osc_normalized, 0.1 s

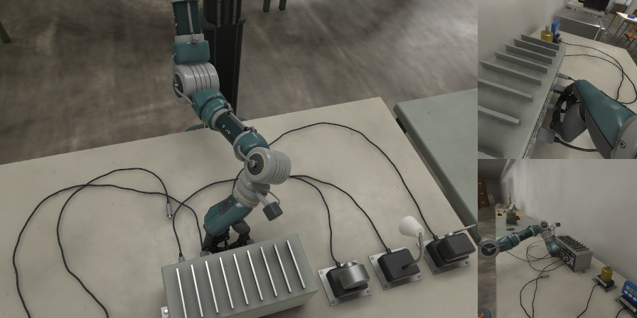R 665 -253 41, 42 -1 -91, -14 -99 -6, 2, tips 17 34 106, 18 57 108, 7 45 62, -10 43 56, -22 42 51. Base. Camera 896 -363 807, -49 24 -84, 35 93 6

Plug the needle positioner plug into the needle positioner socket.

[-0.002, 0.001, 0.002, 0.000, 0.000, 0.000, 1.00, -0.005, -0.016, 0.006, -0.003, 0.013, 0.010, 0.000, 0.000, 0.000, 0.000, 0.000, 0.000, 0.000, 0.000, 0.000, 0.000, 0.000, -0.002]
